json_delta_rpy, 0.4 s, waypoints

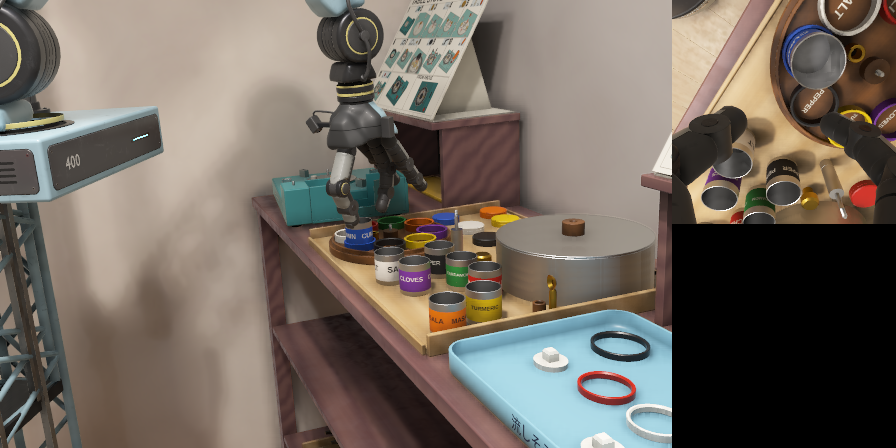R 513 242 111, 3 6 -100, 48 87 6, 58, tips 0 -42 176, 30 124 157, 0 40 178, -30 119 162. Camera 700 -925 402, -20 95 -26, 98 18 -7

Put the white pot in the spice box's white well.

{"arm": {"position": {"x": 38.9, "y": -74.1, "z": -9.9}, "rotation": {"roll": 0.4, "pitch": -0.4, "yaw": 8.2}, "grip": 0.40, "thumb": {"thumb_x": 0.0, "thumb_y": -1.4, "thumb_z": 0.0}, "index": {"index_x": 0.0, "index_y": -0.4, "index_z": -0.1}, "middle": {"middle_x": 0.0, "middle_y": 1.2, "middle_z": 0.0}, "ring": {"ring_x": 0.0, "ring_y": 5.5, "ring_z": -4.6}}}
